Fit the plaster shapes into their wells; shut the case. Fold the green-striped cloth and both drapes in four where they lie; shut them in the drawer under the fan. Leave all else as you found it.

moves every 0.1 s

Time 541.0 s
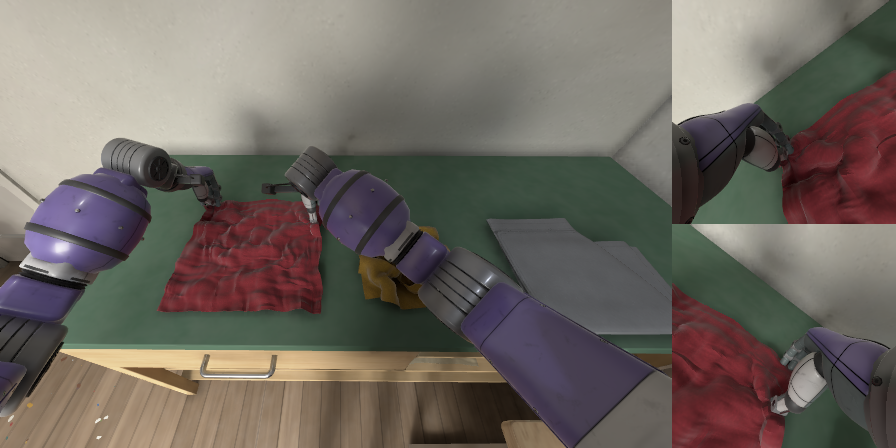C549 R488615360500600500501500600053t514512624i521580626m504581625r487581622e544577285 L426610361500600500499500400000t515447619i524447624m505442625r487447622e407577266 E500549

R500506499
Ri500501500
hold
Rt501500500
hold
Ri501501499
hold
R500505500
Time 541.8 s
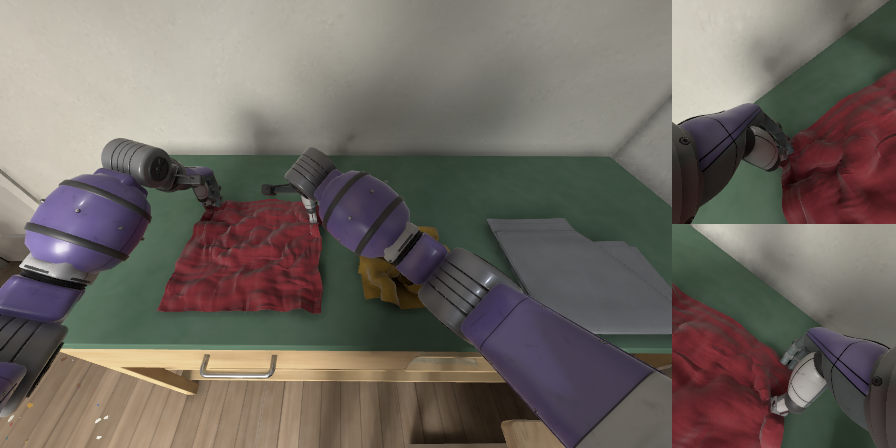C549 R488615360500600500501500600054t514512624i521581625m504581625r487581622e544577285 L426610360500600500499500400000t515447619i524447624m505442625r487447622e407577266 E500549

Rm501501501
Rt502500500i500500501
hold
Ri499500501
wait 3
R501505499499500500500
R501505499500500500500m500502501
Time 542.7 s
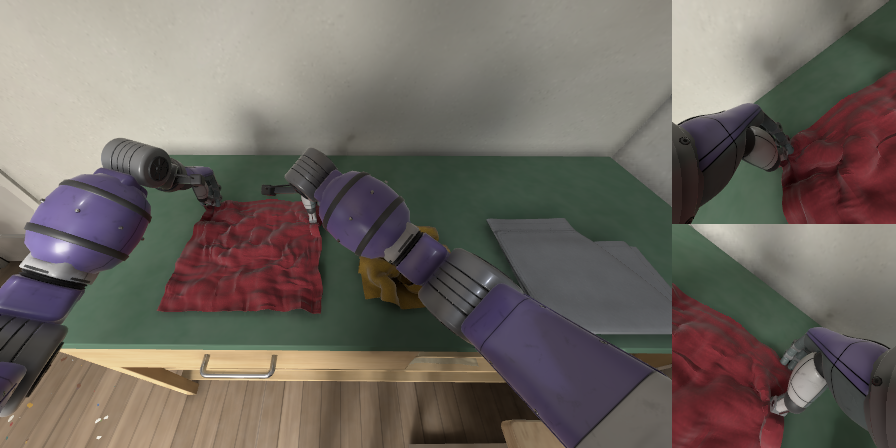C549 R488615360500600501501499600054t515512624i521581626m504581625r487581622e544577285 L426610361500600500499500400000t515447619i524447624m505442625r487447622e407577266 E500549

Rt500501500m500501500r500498500
Rt500506500i500497500m500498500r500494500
Rt500512499i500493499m500496499
Rt501516498i500491499m500495499
Rt501519498i500490499m500494499
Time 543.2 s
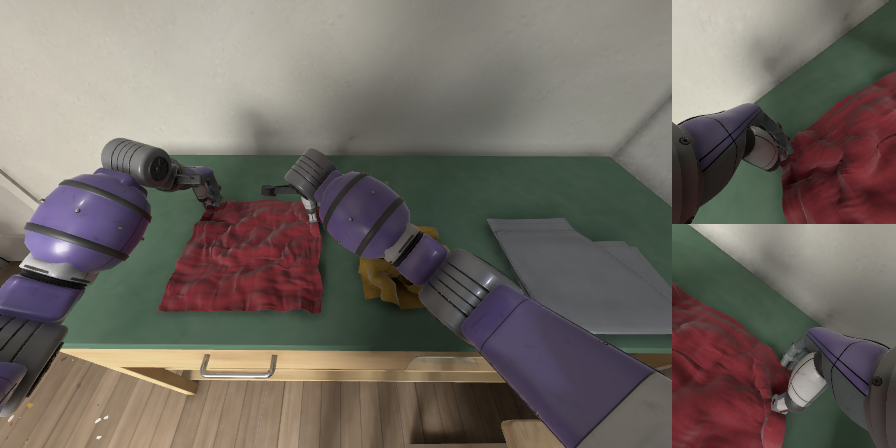C549 R488615360500600501501499600044t515518624i521577625m504578624r487576622e544577285 L426610361500600500499500400000t515447619i524447624m505442625r487447622e407577266 E500549

Rt501520497i500490499m500494500r500497500
Rt501510498r500495500
R501505499t500501500m500496500r500494500
Rt500497501i500494500m500497500r500495500
Rt499494502i500496500m500499500r500499500
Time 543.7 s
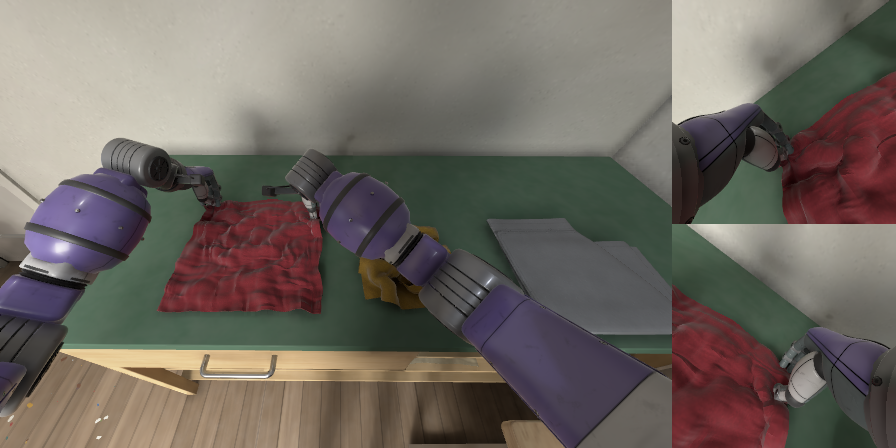C549 R488615360500600502501498600027t516531622i521574625m504571625r487569622e545577285 L426610360500600500499500400000t515447619i524447624m505442625r487447622e407577265 E500549

R501506498t499491502i500499500m500502501r500504500
Rt499489502i500501500m500504501r500506500
Rt499489501r500505500
Rt499487501i500502500m500504500
Rt499486501
